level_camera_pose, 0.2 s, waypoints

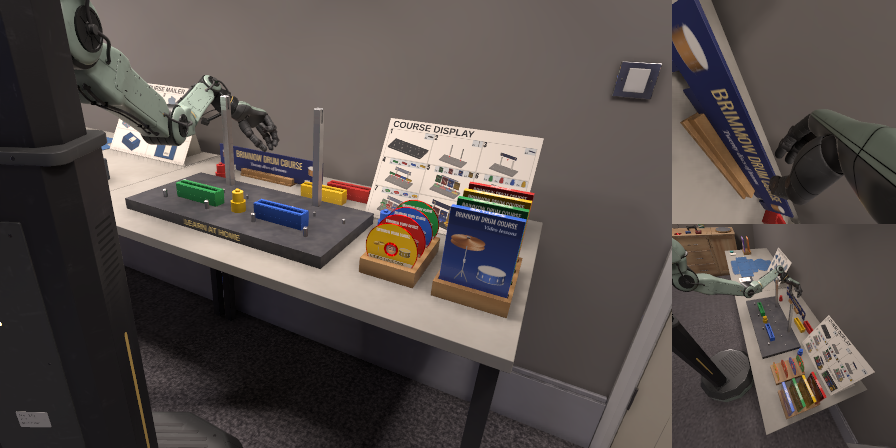R -222 369 1451, 59 74 -31, 47 0 88, 29, tips 20 31 149, 31 78 150, 8 81 149, -14 48 79. Base. Camera 485, 2 41 91, 100 -4 0
R444592613559574469547500588029t500500500i500500500m500500500r500500500 B500500500

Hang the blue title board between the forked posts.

R445595613559574468547500588022t500504500i500494500m500496501
